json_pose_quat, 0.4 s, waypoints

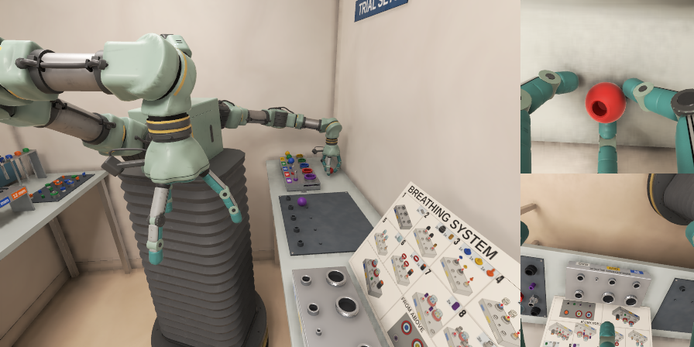R 329 -462 337, 0 0 -100, 0 100 0, 142, tips 0 -82 147, 71 41 147, -71 41 147. L 486 603 13, 0 0 -100, -81 58 0, 42, tips 0 25 147, 33 -19 147, -22 -12 147. Base. Camera 578 -784 583, -31 87 -39, 95 31 -5
{"right": {"position": [0.329, -0.462, 0.337], "rotation": [0.001, 0.000, -1.000, -0.001], "gripper": 0.142, "thumb": [0.000, -0.082, 0.147], "index": [0.071, 0.041, 0.147], "middle": [-0.071, 0.041, 0.147]}, "left": {"position": [0.486, 0.603, 0.013], "rotation": [0.001, 0.456, -0.890, 0.000], "gripper": 0.042, "thumb": [0.000, 0.025, 0.147], "index": [0.033, -0.019, 0.147], "middle": [-0.022, -0.012, 0.147]}, "base": [0.000, 0.000, 0.000]}

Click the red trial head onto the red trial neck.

{"left": {"position": [0.484, 0.583, 0.013], "rotation": [0.001, 0.456, -0.890, 0.001], "index": [0.032, -0.019, 0.147], "middle": [-0.021, -0.012, 0.147]}}
